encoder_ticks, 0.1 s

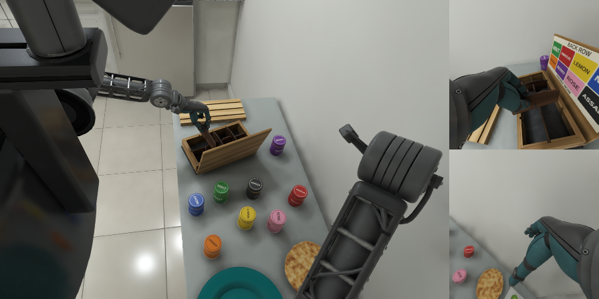R joints 64 7 -35 89 31 -98 30, 630 -19 485, 5 9 -99, 97 25 7, 96, tips 15 -12 123, 21 106 124, 4 106 125, -13 107 122. L joints -55 44 30 119 41 -31 41, 353 484 133, 23 -26 -94, -88 -46 -9, 0, tips 15 -40 124, 24 -53 125, 6 -54 126, -10 -43 56. Torso joints 502. Base. Camera 254 -237 943, 16 60 -79, 98 -15 8
2780,2131,1649,3062,2396,938,2385,96,15,-12,123,21,106,124,4,106,125,-13,107,122,1424,2547,2389,3405,2518,1698,2516,0,15,-40,124,24,-53,125,6,-54,126,-10,-43,56,502,0,0,2048

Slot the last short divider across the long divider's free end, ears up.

2781,2130,1649,3062,2396,937,2385,96,15,-12,123,21,106,124,4,106,125,-13,107,122,1417,2583,2372,3375,2607,1742,2418,0,17,-60,117,22,-44,122,5,-44,121,-10,-43,55,501,0,0,2048
